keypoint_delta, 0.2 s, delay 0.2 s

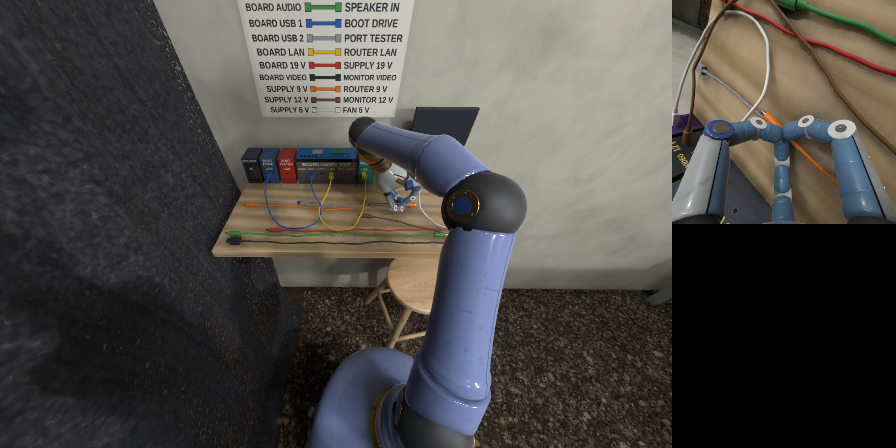R 204 424 524, 55 84 -3, -83 55 5, 2, tips 0 -9 130, 8 2 133, -9 3 132. Base. Head 0 44. Camera 439, 0 69 72, 100 0 0

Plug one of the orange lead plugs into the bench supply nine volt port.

R486485500497503501504498500t500505498i486495490m513495491 B500500500
